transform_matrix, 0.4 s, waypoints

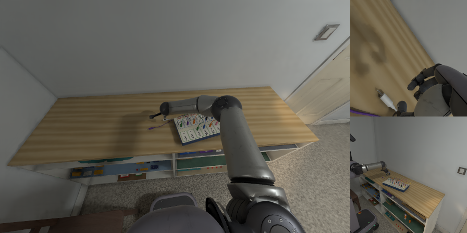R 613 -9 62, 0 0 -100, 100 2 0, 13, tips 14 21 91, 14 57 91, 5 36 62, -8 34 55. Base. Head -8 52. Camera 126 -12 674, 61 -9 -79, -14 -99 0
matrix: -0.024 1.000 0.002 0.613 1.000 0.024 0.000 -0.009 0.000 0.002 -1.000 0.062; gripper: 0.013; thumb: 0.014 0.021 0.091; index: 0.014 0.057 0.091; middle: 0.005 0.036 0.062; ring: -0.008 0.034 0.055
base: 0.000 0.000 0.000
head: -0.140 0.909

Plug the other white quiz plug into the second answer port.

matrix: -0.023 1.000 0.002 0.622 1.000 0.023 -0.001 -0.028 -0.001 0.002 -1.000 0.061; gripper: 0.014; index: 0.014 0.058 0.091; middle: 0.005 0.037 0.062
